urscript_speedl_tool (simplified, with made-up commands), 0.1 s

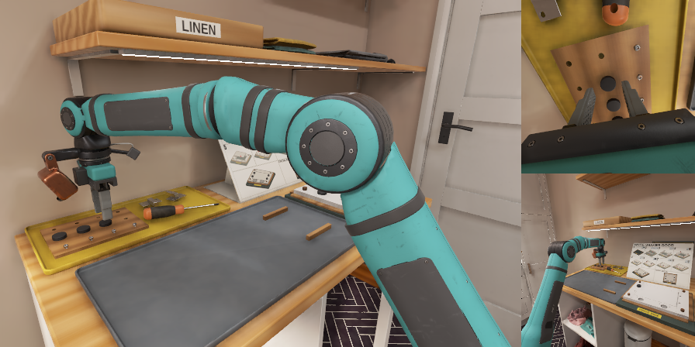R -373 304 658, 0 100 0, 70 0 -71, 44. Base. Camera 352, 0 30 95, 100 -1 0

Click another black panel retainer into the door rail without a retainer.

speedl(in_tool([0.003, -0.001, 0.052, 0.00, 0.00, 0.00]), a=5)
rq_move(153)
set_base([0.000, 0.000, 0.00])
